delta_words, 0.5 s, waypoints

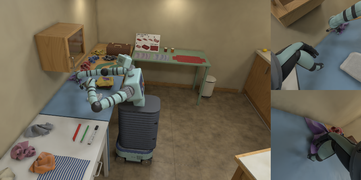R -642 1207 2020, -5 99 9, -40 -10 91, 36, tips 13 15 105, 18 63 105, 3 64 105. L -457 1035 1611, -8 94 32, 90 21 -39, 30, tips 13 -18 104, 18 -61 105, 3 -61 105. Base. Camera 1227, 3 54 84, 100 -5 0

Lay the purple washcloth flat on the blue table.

R down 4 tipaway 0t500500500i500499500m500501500 L tipaway 0 close 1t500501500i500500500m500500500 B500500500
